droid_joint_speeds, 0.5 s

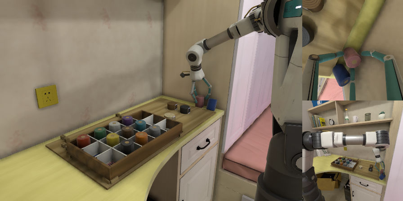R joints 76 97 -104 75 -103 64 -76, 265 -784 59, -14 -32 -94, -44 -83 34, 62, tips 0 -38 200, 33 19 200, -32 18 200. Torso joints 392. Base. Camera 199 515 494, 26 -91 -34, -96 -28 0

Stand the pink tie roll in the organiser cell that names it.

[0.00, 0.00, 0.00, 0.00, 0.00, 0.00, 0.00, 0.73, 0.000, 0.015, 0.000, -0.011, -0.007, 0.000, 0.011, -0.006, 0.000, 0.000, 0.000, 0.000, 0.000]
